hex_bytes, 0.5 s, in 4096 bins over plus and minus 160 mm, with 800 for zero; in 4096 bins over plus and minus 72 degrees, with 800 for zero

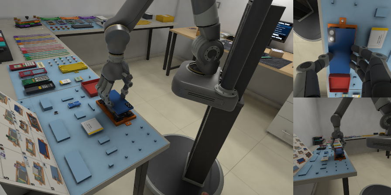R -94 454 655, -2 100 -1, -79 -2 -62, 52, tips 0 -40 175, 30 35 178, 0 35 178, -30 35 178. Base. Camera 534, 6 56 83, 99 -10 0

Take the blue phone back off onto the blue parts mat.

ACA80B7727FE8104D2C0F800800800800800800800800800800800800800800800
